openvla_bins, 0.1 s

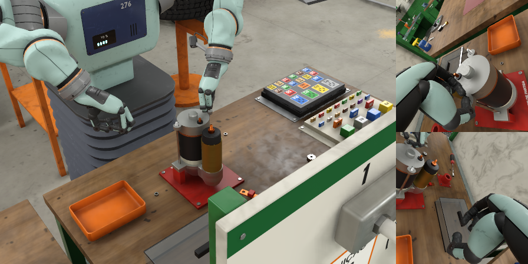R -168 4 911, 4 80 60, 98 9 -18, 8, tips 15 25 91, 15 54 92, 6 36 62. L 24 -55 1094, 3 80 60, 29 -58 76, 1, tips 15 -29 91, 15 -47 92, 5 -37 53. Base. Camera 795, -3 -80 -60

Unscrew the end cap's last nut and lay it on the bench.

128 128 128 128 128 128 26 128 128 128 128 128 128 128 128 128 128 128 128 126 96 104 1 128 128 128 128 128 128 128 128 128 128 128 128
